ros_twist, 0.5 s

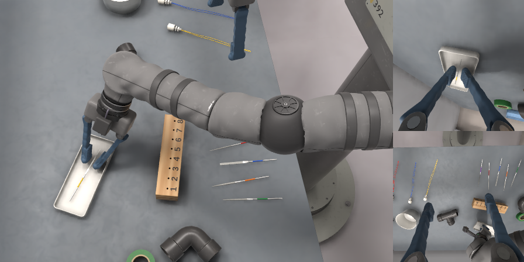R 400 -115 253, 0 0 -100, -2 100 0, 124. L 734 11 24, 46 31 -83, -75 64 -17, 13. Camera 647 392 962, -16 -38 -91, -96 27 6

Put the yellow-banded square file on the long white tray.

right_twist: {linear: {x: 0.000, y: 0.000, z: 0.000}, angular: {x: 0.00, y: 0.00, z: 0.00}}
right_gripper: {position: 0.124}
left_twist: {linear: {x: -0.001, y: 0.000, z: 0.120}, angular: {x: 0.00, y: 0.00, z: 0.00}}
left_gripper: {position: 0.053}
